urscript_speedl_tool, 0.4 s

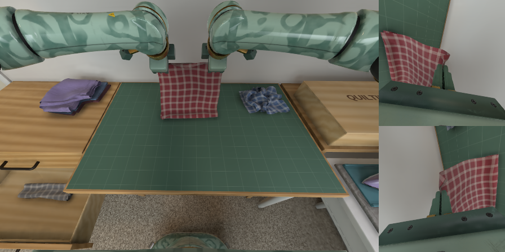R 81 252 490, 0 70 71, -1 71 -70, 2. L -87 254 489, 0 71 71, 1 -71 71, 2. Base. Head 0 52. Camera 1281, 0 78 62, 100 0 0

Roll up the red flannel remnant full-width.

speedl(in_tool([0.000, 0.000, 0.000, 0.00, 0.00, 0.00]), a=5) # right
rq_move(252) # right
speedl(in_tool([0.000, 0.000, 0.000, 0.00, 0.00, 0.00]), a=5) # left
rq_move(251) # left
set_base([0.000, 0.000, 0.000])
set_head([0.00, 0.00])
